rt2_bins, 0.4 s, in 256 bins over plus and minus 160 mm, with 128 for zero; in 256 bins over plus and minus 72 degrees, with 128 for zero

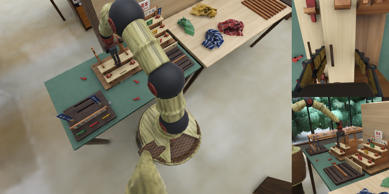R 676 3 100, 0 0 -100, 100 1 0, 71. Base. Camera 24 160 911, 29 -21 -93, -57 -82 0

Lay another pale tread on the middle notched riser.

0 128 128 128 128 128 128 88 128 128 128
